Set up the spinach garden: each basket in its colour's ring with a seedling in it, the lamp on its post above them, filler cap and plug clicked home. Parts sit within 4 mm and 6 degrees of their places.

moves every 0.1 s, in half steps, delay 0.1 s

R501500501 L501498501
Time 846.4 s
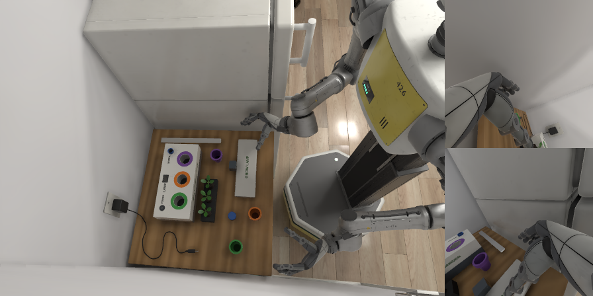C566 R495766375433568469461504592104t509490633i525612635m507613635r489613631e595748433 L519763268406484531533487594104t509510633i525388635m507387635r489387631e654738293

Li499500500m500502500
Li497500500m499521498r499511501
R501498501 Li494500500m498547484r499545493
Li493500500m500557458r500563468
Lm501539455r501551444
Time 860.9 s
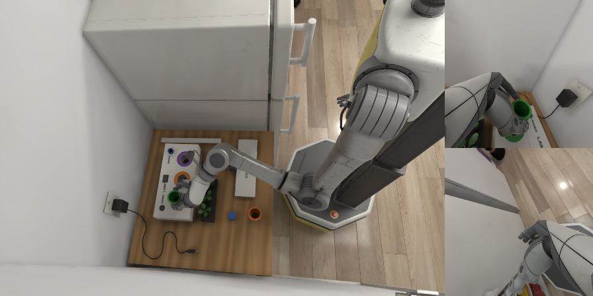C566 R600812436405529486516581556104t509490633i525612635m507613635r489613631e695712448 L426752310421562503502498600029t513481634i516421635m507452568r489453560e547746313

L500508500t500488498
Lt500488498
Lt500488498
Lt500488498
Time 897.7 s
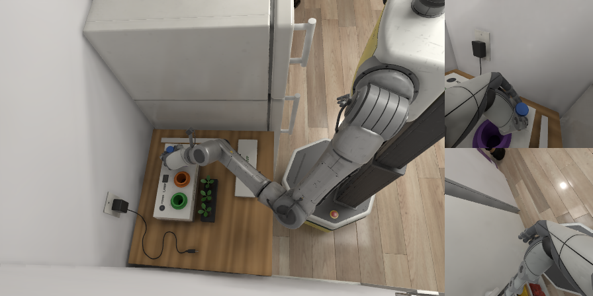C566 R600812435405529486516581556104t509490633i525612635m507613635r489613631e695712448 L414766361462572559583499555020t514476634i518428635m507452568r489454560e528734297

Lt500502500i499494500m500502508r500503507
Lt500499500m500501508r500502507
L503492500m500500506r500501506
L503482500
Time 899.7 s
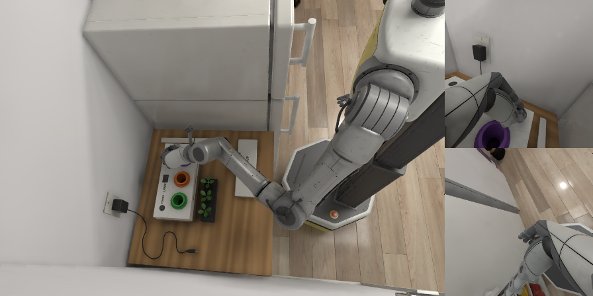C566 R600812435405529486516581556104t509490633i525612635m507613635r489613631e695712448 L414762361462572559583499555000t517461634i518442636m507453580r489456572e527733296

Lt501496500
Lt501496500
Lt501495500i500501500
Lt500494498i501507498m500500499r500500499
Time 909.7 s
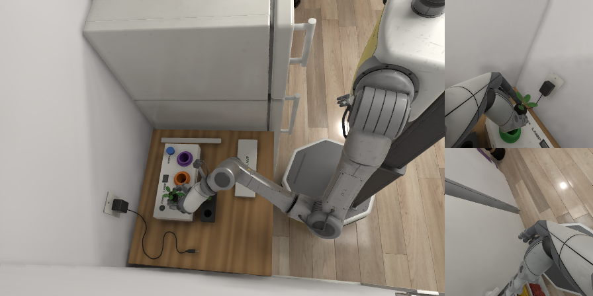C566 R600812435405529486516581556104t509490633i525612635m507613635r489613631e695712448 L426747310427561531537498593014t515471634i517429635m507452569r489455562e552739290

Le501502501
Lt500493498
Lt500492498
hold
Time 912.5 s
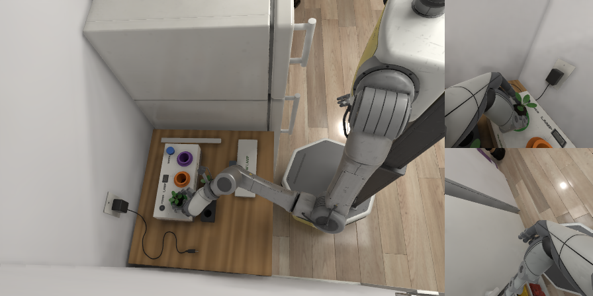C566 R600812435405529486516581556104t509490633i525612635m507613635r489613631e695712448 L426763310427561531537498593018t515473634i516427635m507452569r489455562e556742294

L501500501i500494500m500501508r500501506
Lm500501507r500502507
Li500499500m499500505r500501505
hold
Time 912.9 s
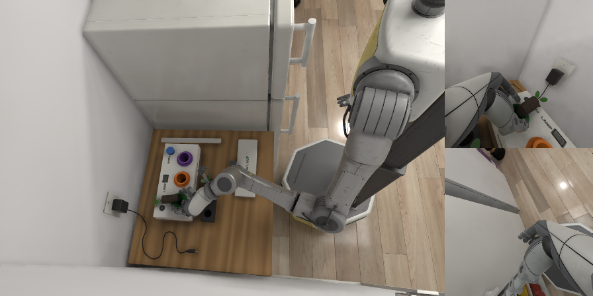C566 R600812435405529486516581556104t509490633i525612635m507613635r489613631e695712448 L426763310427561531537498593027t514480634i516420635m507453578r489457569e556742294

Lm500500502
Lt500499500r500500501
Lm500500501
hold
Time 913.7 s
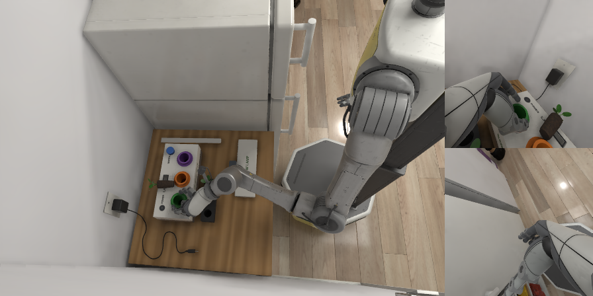C566 R600812435405529486516581556104t509490633i525612635m507613635r489613631e695712448 L426763310427561531537498593027t514479634i516420635m507453580r489457571e556742294

hold
hold
hold
hold
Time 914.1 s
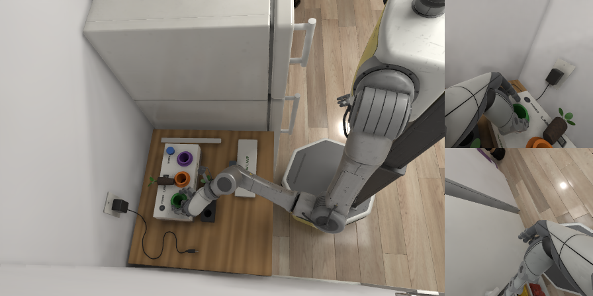C566 R600812435405529486516581556104t509490633i525612635m507613635r489613631e695712448 L426763310427561531537498593027t514479634i516420635m507453580r489457571e556742294

L515486495
L531474487t500501500i500499500
L543466482t500502500i500498500e534490471
L553464480e542486465
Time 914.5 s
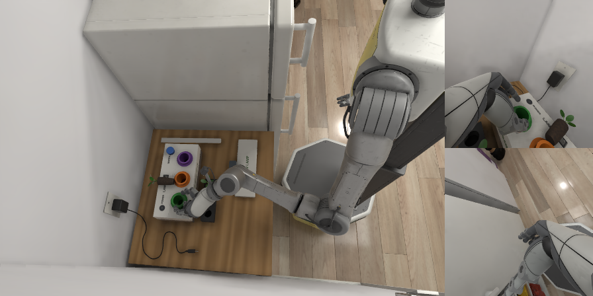C566 R600812435405529486516581556104t509490633i525612635m507613635r489613631e695712448 L430760309427561531537498593027t514479634i516419635m507453580r489457571e559741293

L571472481500506500500e566482457
L588486480500512500500e591476453
L598508487500518500500e607470457
L596528495500520500500e607468468
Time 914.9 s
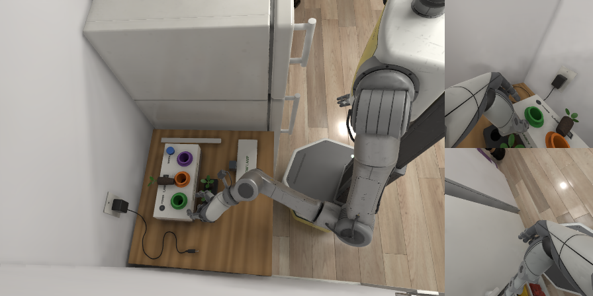C566 R600812435405529486516581556104t509490633i525612635m507613635r489613631e695712448 L446755305428561534542498591029t513481634i516418635m507453580r489457571e572738284

L582542504500520500500e594474483
L561546510501518501500e572482495
L533542511501514501500
L511532512500510500500
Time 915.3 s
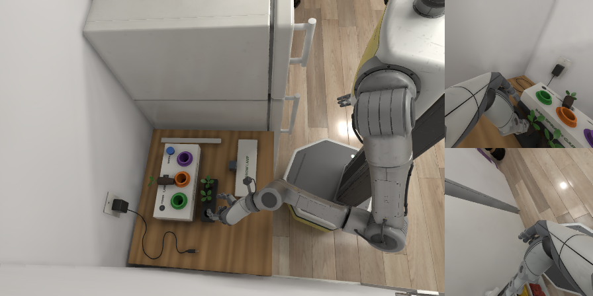C566 R600812435405529486516581556104t509490633i525612635m507613635r489613631e695712448 L462764306433560544553498584029t513481634i516418635m507453580r489457571e591733280

L498518509
L495508506
L497502503
hold
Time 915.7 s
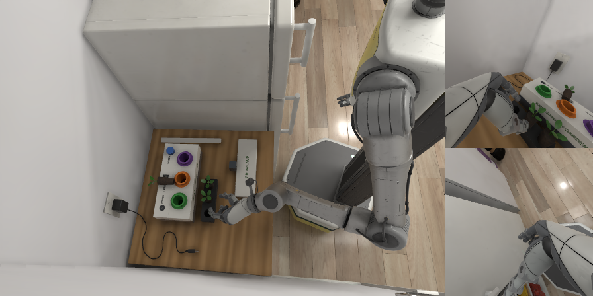C566 R600812435405529486516581556104t509490633i525612635m507613635r489613631e695712448 L462767308435561546556498583029t513481634i516418635m507453580r489457571e593733282

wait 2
L499500501
L496500502
hold
L499500501
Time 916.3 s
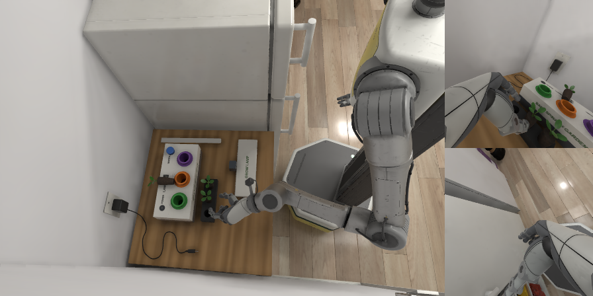C566 R600812435405529486516581556104t509490633i525612635m507613635r489613631e695712448 L462767308435561546556498583029t513481634i516418635m507453580r489457571e592733282

hold
hold
L486512512
L473526521
L463534529500502500500
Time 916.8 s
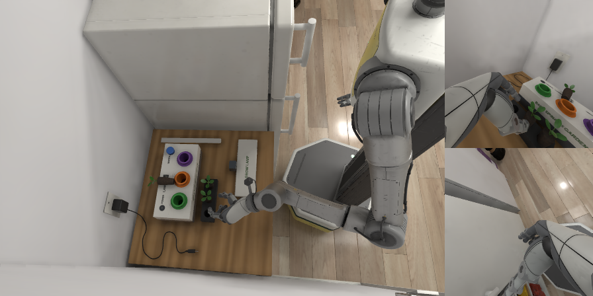C566 R600812435405529486516581556104t509490633i525612635m507613635r489613631e695712448 L460769309435560546556498583029t513481634i516418635m507453580r489457571e592734283

L463536529t500499500i500502500e465522527
L470530524t500495499i500504499m500500499r500500499e469518523
L477520517t500499500i500501500m500499500r501500500
L489510509m500500501r500500501
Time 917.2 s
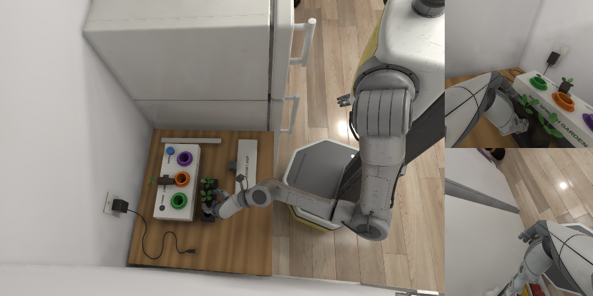C566 R600812435405529486516581556104t509490633i525612635m507613635r489613631e695712448 L453776314435561546557498582025t514478634i517420635m507453580r489457571e585739288

L497502503m500500501r500500501
hold
Lt501498500i500502500
Lt501495500i500505500
Lt502492500i500508500
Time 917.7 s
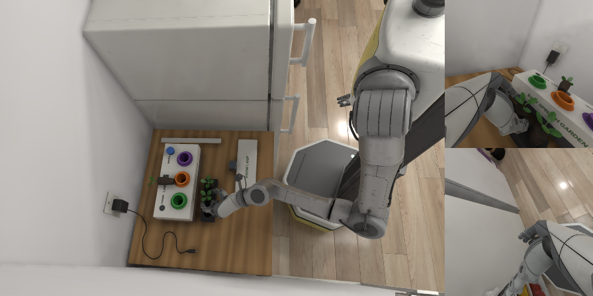C566 R600812435405529486516581556104t509490633i525612635m507613635r489613631e695712448 L452776315435561546557498582027t514479634i517419635m507453581r489457572e583740290

Lt502490500i500510500
Lt500497499i500503499m500500499r500500499
Lt500494498i500507498m500500497r500500497
Lt500494498m500500496
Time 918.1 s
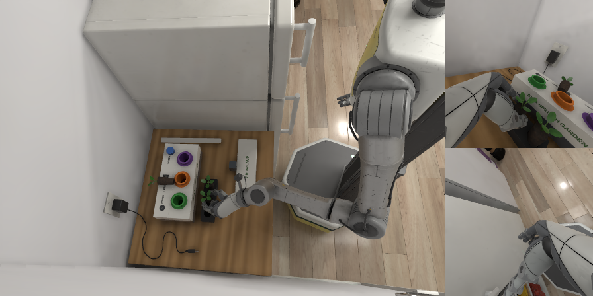C566 R600812435405529486516581556104t509490633i525612635m507613635r489613631e695712448 L452776315435561546557498582015t515471634i517427636m507453580r489457572e583740290

Lt500494499r500500497
Lt500495499i501505499m500500497r500500497
Lt500494499m500500497r500500497
Lt500494499m500500497r500500497
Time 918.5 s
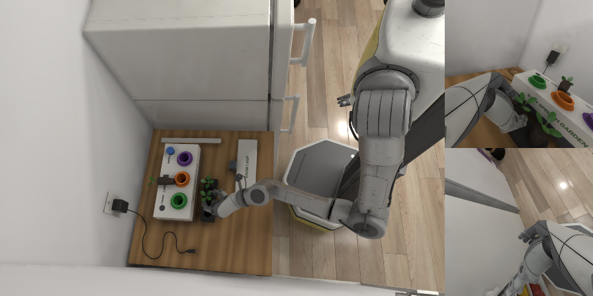C566 R600812435405529486516581556104t509490633i525612635m507613635r489613631e695712448 L452776315435561546557498582014t515471634i516428635m507453576r489457568e583740290

L499496501t500494499m500500497r500499497
L499480501
L499458501t500494499m500500497r500499498
L497432503500498500500e489484468
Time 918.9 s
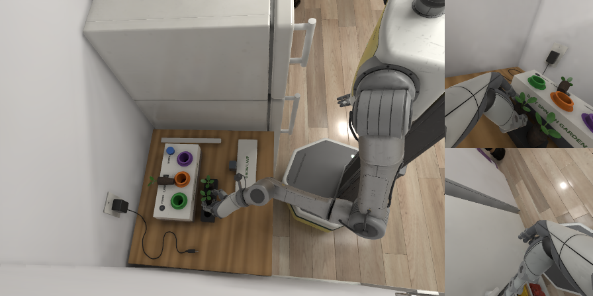C566 R600812435405529486516581556104t509490633i525612635m507613635r489613631e695712448 L452775315435560546557498582014t515470634i517428635m507453572r489456564e583739289

L493414505500494500500t500494499i501506499m500499498r500499498e479484467
L484402515500490500500e461494483
L470400527500486500500t500495499e441508506
L455404538500480500500t500495499i500506499e415524534
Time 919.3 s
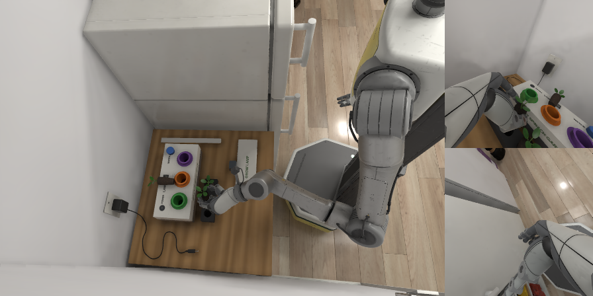C566 R600812435405529486516581556104t509490633i525612635m507613635r489613631e695712448 L451758316433560544553498584014t515470634i517428635m507452570r489455562e579737284

L441414547500474500500t500494499e395532562
L430434556500468500500t500494499e380536594
L424456560500464500500t500493499i501507499e378528611
L433498556500468500500t500493499e407520602
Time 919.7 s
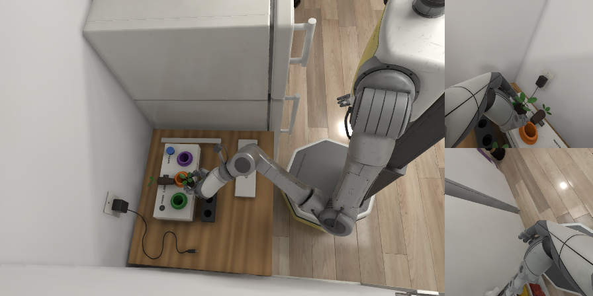C566 R600812435405529486516581556104t509490633i525612635m507613635r489613631e695712448 L439741324427560532538497592014t515470634i516428635m507452569r489454561e559742295

L451534542500476500500t500494498e447512579
L474546522500486500500t500494498i501507498e481508545
L492536509501492501500t500494498e498504520
L501522501t500493499
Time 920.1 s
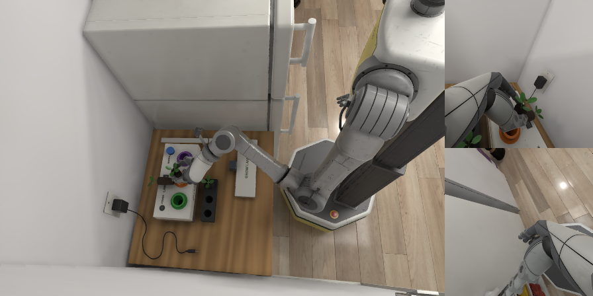C566 R600812436405529486516581556104t509490633i525612635m507613635r489613631e695712448 L428745332422560518521497598014t515470634i517428636m507452569r489454561e545745311

L501510499t500493499
Lt500493499
Lt500493499
L501498501t500493498
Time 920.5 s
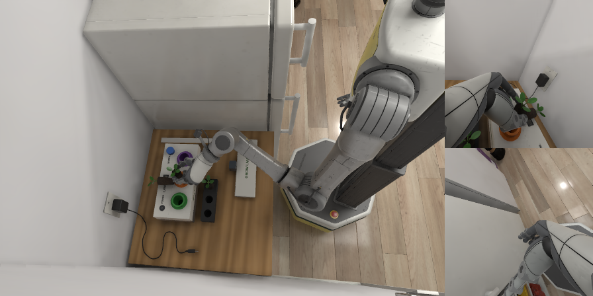C566 R600812435405529486516581556104t509490633i525612635m507613635r489613631e695712448 L428748332422560517519497598014t515470634i517429635m507452569r489454561e546746312

Lt500493498
Lt500493498
Lt500493499
L501498499t500493499
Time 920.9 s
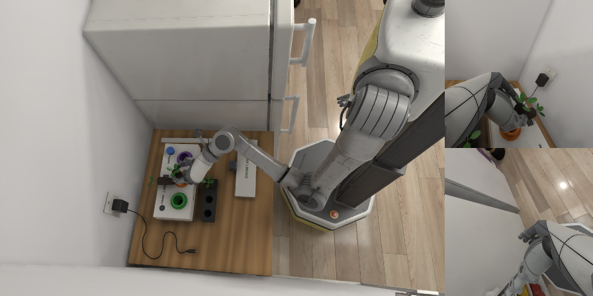C566 R600812436405529486516581556104t509490633i525612635m507613635r489613631e695712448 L428748332422560517519497598014t515470634i517428635m507452569r489454561e546746312

L503498497t500493499
Lt500493498
L503498500t500493498
Lt500493498
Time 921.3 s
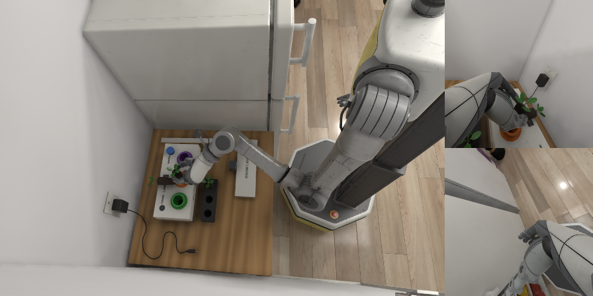C566 R600812436405529486516581556104t509490633i525612635m507613635r489613631e695712448 L428748332422560517519497598014t515470634i517428635m507452569r489454561e546746312

Lt500493499
L503508500t500493499
L503522500497500500500t500493499
L503536500t500493498
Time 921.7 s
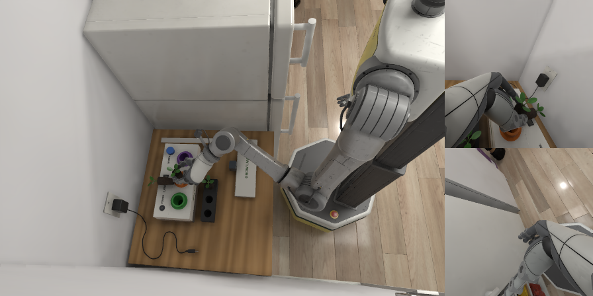C566 R600812436405529486516581556104t509490633i525612635m507613635r489613631e695712448 L428749332422560518519497598014t515470634i517428635m507452569r489454561e546746312

L501546499t500493498
L501546499t500493498
L500540500t499493499e507500495
L501530501t499493499
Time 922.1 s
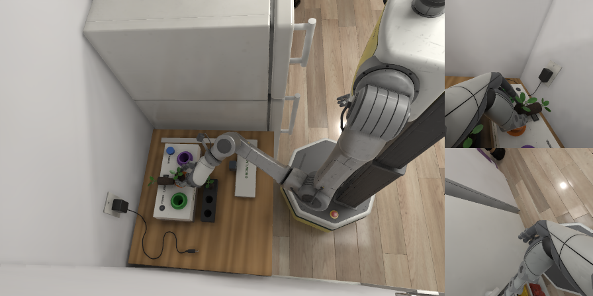C566 R600812436405529486516581556104t509490633i525612635m507613635r489613631e695712448 L428757332422560517519498598014t515470634i517428635m507452569r489454561e549747313

L503522500t499493499
L503514500t499496499i500503499
L500504500499500499500t500500499i500500501
L500500500t500501500i500499500
